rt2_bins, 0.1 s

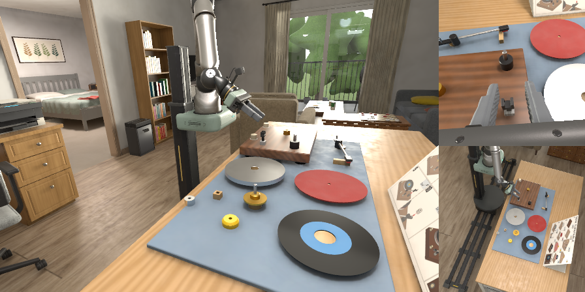R 436 -361 160, 81 -2 -58, -2 -100 0, 32. Base. Camera 663 -1148 343, -41 85 -33, 90 43 -4

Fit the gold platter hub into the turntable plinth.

0 132 110 129 128 127 120 181 128 128 128
